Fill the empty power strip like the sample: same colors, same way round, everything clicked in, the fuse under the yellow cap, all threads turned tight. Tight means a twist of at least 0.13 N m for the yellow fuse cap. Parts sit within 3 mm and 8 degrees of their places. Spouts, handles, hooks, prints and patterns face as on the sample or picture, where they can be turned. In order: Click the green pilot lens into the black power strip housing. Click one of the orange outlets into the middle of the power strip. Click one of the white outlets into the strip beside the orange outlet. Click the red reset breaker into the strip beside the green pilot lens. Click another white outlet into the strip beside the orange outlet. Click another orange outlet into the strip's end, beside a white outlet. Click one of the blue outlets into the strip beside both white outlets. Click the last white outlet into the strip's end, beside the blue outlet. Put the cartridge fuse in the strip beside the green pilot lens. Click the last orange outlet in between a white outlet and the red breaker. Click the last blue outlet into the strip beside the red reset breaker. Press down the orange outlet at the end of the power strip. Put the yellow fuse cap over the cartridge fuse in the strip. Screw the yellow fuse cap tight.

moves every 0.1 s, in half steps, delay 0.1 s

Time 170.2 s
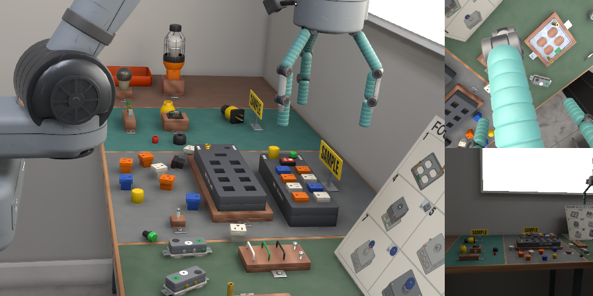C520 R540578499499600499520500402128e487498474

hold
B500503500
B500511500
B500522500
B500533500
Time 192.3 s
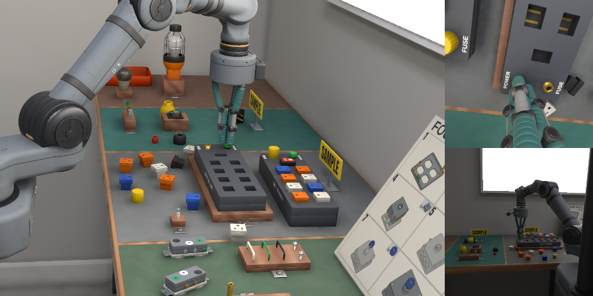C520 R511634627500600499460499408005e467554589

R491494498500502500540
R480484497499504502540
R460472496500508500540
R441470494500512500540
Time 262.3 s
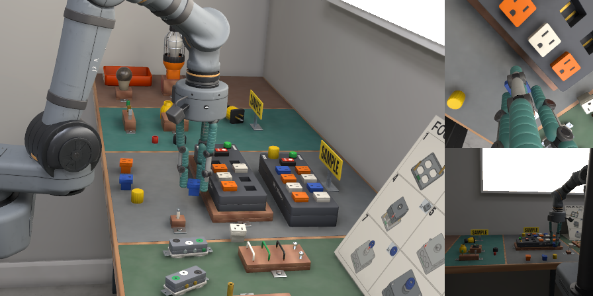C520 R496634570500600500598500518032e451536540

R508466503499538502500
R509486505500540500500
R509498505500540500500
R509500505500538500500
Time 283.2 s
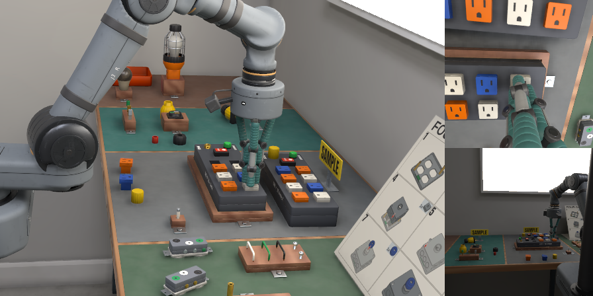C520 R523634571501600500584499446007e471543549

R500510500
R500506500
R500504500
hold
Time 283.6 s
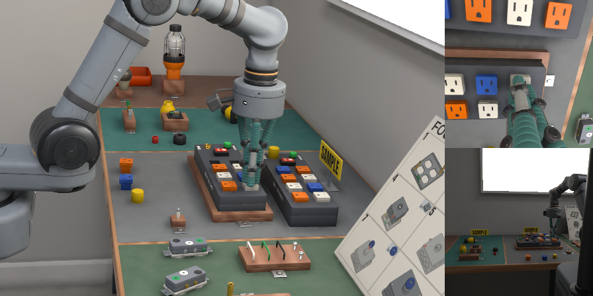C520 R523634571499600500584500446007e471544549

hold
R491492495500500500512
R478478485
R460460473
R442454464
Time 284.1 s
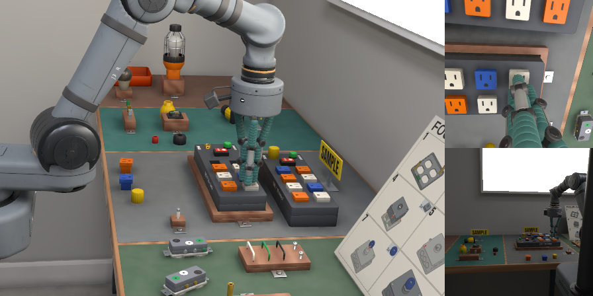C520 R521632570500600500584500446011e468542547

R428470456
R420492450
R418514448
R419532451499502502500
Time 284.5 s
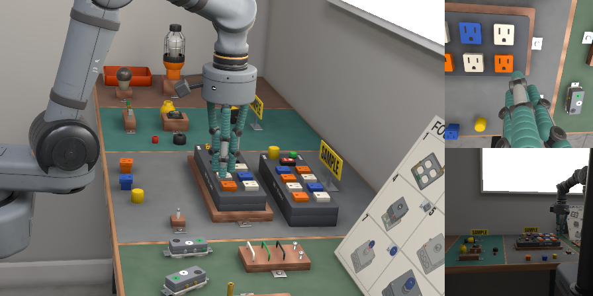C520 R506625561500600500584500446019e453536539

R429546457
R443550465
R463540476
R480524487
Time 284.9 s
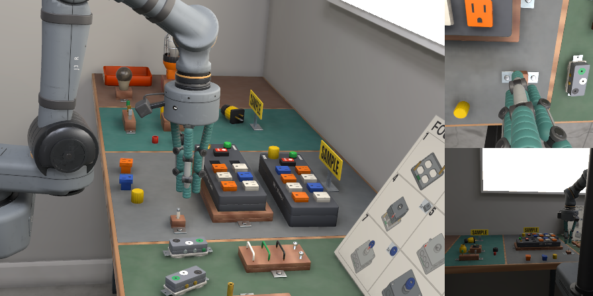C520 R491634552501600500584499445019e441534532

R492510497
hold
hold
hold
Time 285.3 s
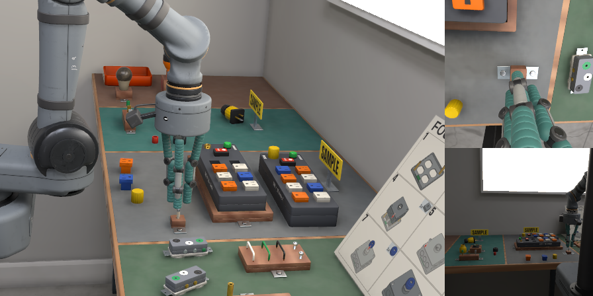C520 R488637550500600500584500445019e440534531

R501510498500500503500
R502518497
R501518498
R500514500
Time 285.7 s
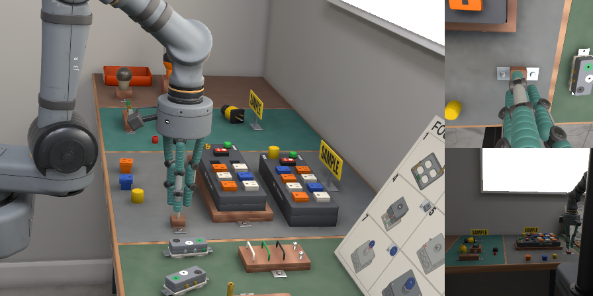C520 R488639550498600500584501445019e442534532

R500512500
R501510498
hold
hold
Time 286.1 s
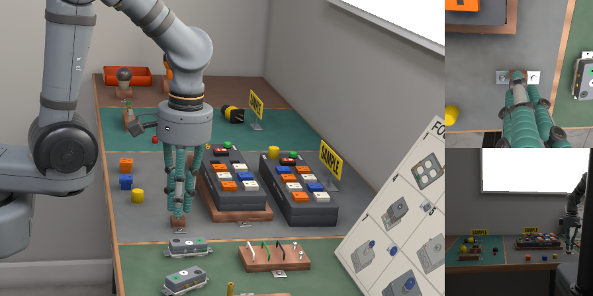C520 R489642550499600500584501445019e444534532

R499500502500502500481
hold
hold
hold
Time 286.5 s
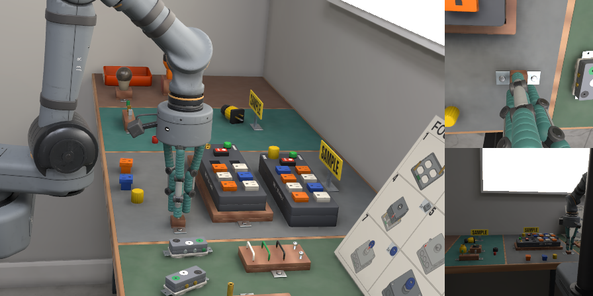C520 R488642550499600500583501445011e444534532

hold
hold
hold
hold
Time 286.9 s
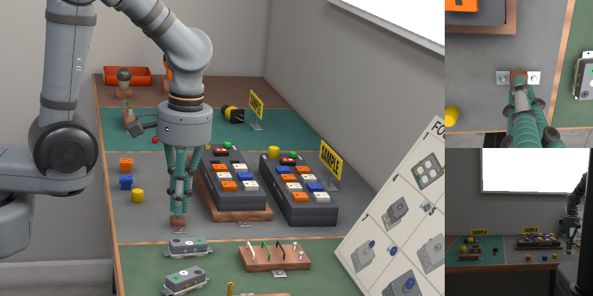C520 R488642550499600500583501445005e444534532

hold
hold
R500486500
R500470500
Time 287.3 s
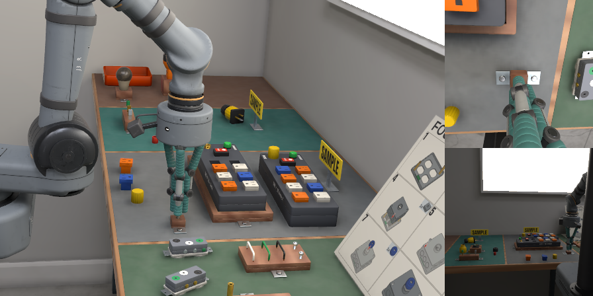C520 R488642550499600500583501445005e444534532

R500448503
R503432510
R504424524
R506424541
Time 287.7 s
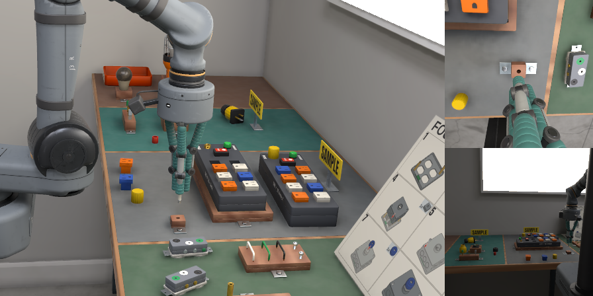C520 R489629551499600500583501445005e439534530

R510434561
R512448578
R514472592
R516490602
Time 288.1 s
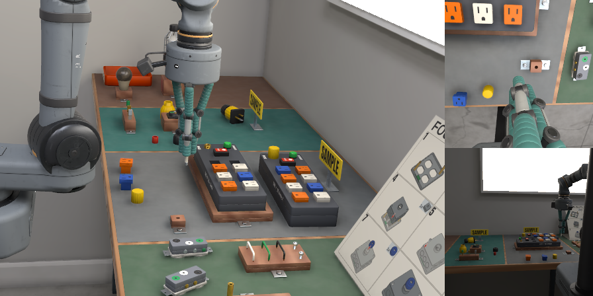C520 R491616565499600499583501445005e440534535

R519500609
R519502609
R517502608
R518504606
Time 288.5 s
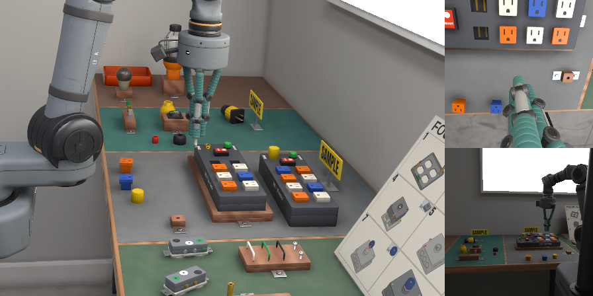C520 R495616588498600499583501445005e449536550

R520510607
R518518606
R516528596
R514534585
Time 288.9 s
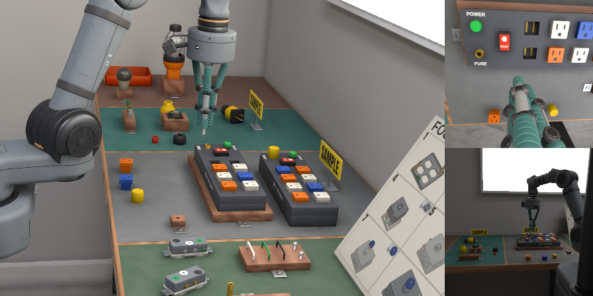C520 R498619611498600498583501445005e457541567

R514534567
R510532549
R506524531
R505514517
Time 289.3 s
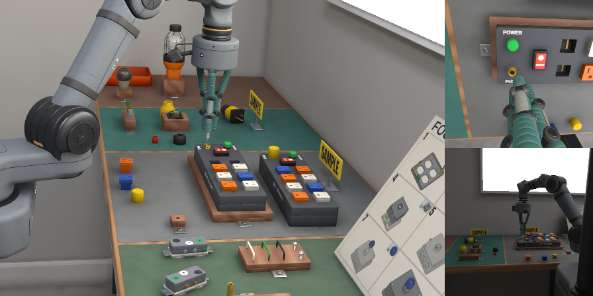C520 R501626624498600499583501445005e462547580

R502504507
hold
hold
R499504502
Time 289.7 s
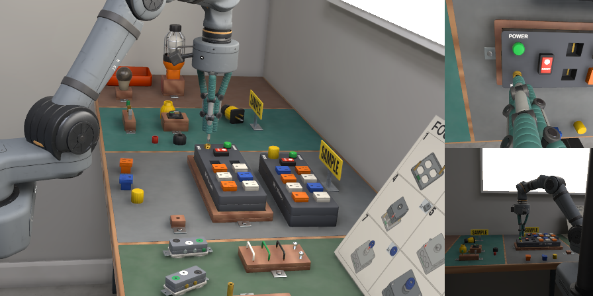C520 R501627625499600499583501445005e462548581

R499508502500500497500
R497510500
R497508500
R500508500
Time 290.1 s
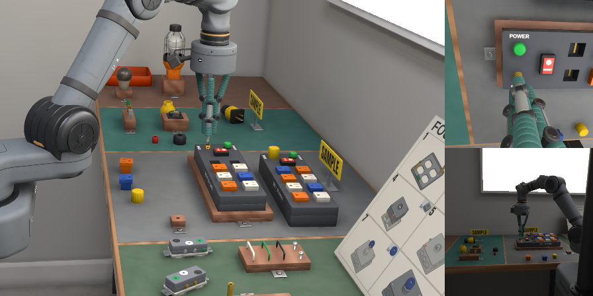C520 R500628625500600499583499445005e462548581

R501512498
R501518498
R500520500
R500520500
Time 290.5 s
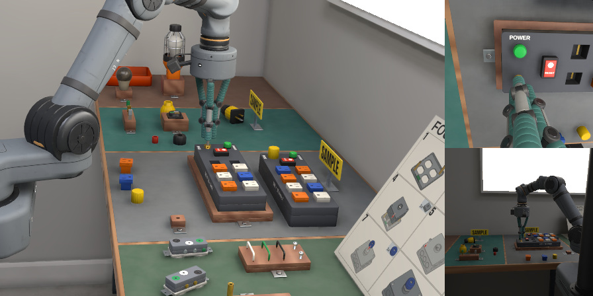C520 R501632625500600499583499445005e462548581

R500516500
hold
R500502500
hold
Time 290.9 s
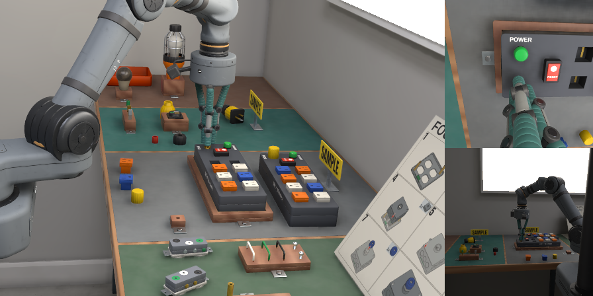C520 R501634625500600499583500445005e463548581

hold
R500500500500498500510
R500500500500500500508
R500500500500500500500
hold
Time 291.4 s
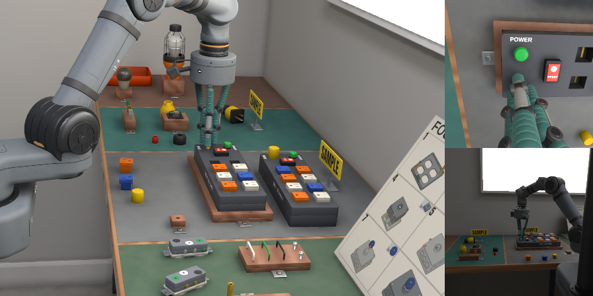C520 R501634625500600499583500445014e463548581

hold
hold
R498492499
R494480498
R479470494500502500500
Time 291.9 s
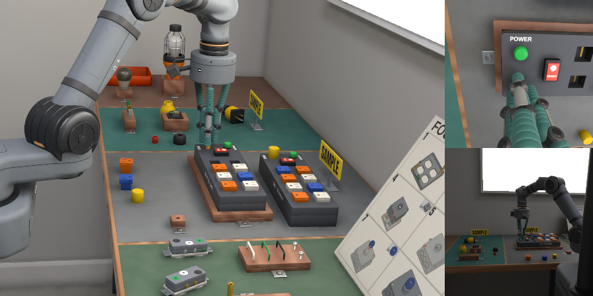C520 R500633625500600499584500445014e462548581

R460470489500504500536
R435480482500504500500
R416492477499506502500
R406502474499508502500
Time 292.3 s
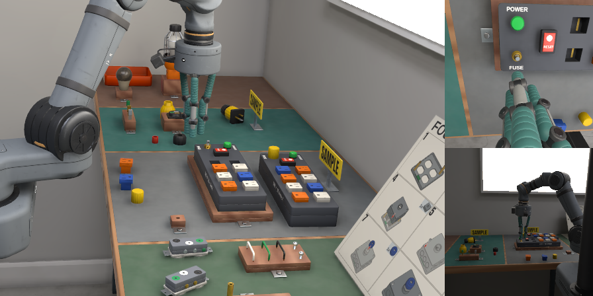C520 R490628622501600500582499443021e456543577

R400512472499508502500
R397526472499508502500
R403536475499508502500
R418542478499508502500
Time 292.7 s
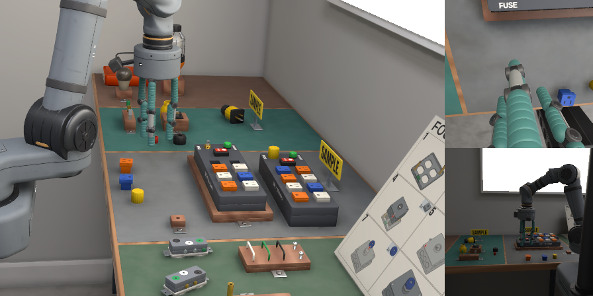C520 R468632616501600500578499438050e443537568

R434540481
R457528487500502503500e495500491
R477516494500502503500
R492508497
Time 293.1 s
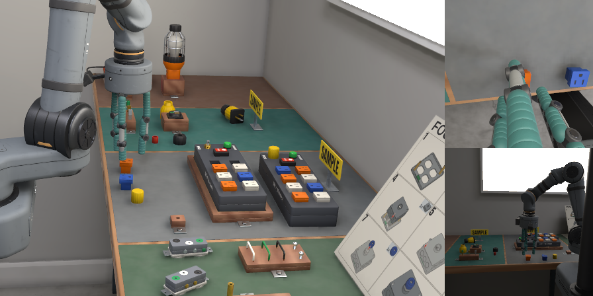C520 R456639613501600500576499435050e438536564

hold
hold
hold
R503508500
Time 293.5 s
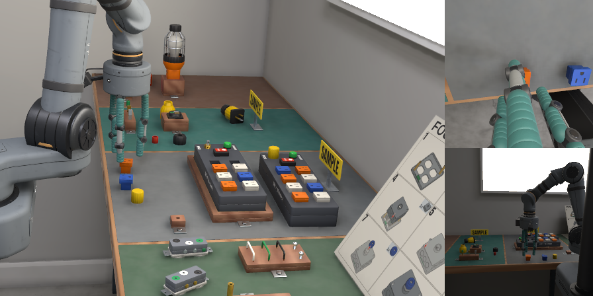C520 R455639613500600499576500435050e438536564

R503516500500502500500
R503516500
R503514500
R501512498
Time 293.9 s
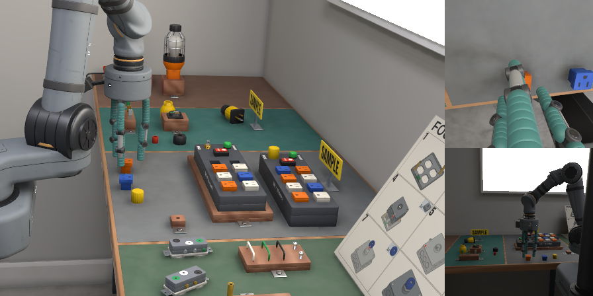C520 R456642613500600499575500434050e439536566

R500508500
R499504502
hold
R500500500
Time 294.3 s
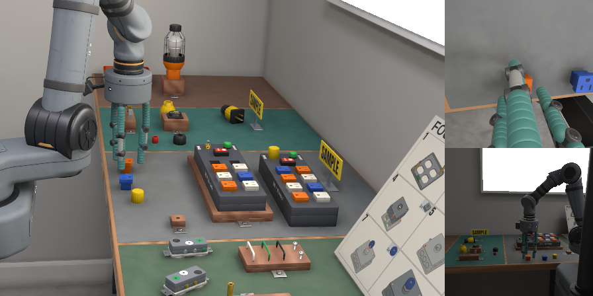C520 R456644613500600499575500434050e439536567

R500500500500500500471
hold
R500500500
hold
hold
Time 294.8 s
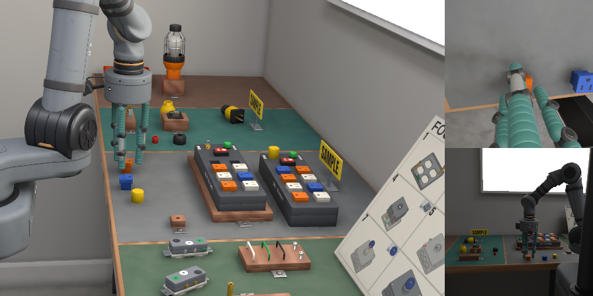C520 R456644613500600499575500434038e439536567

hold
hold
hold
hold
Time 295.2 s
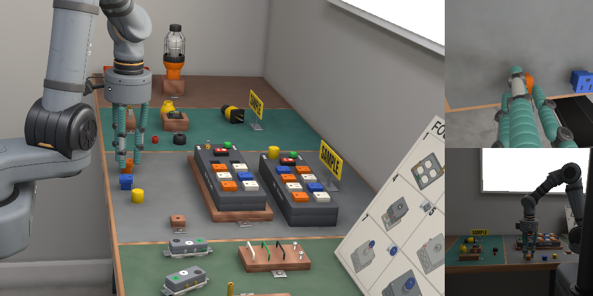C520 R456644613500600499575500434033e439536567

hold
R501488498500512500500
R503472500500524500500
R506452499500532500500
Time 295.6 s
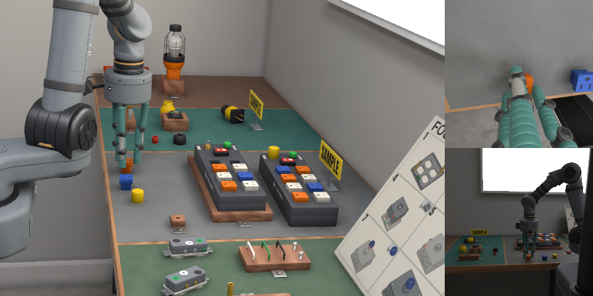C520 R456643612500600499573500432032e439536566

R508440499499536502500
R511442499499538502500
R514454498498538499500
R517474498498540499500
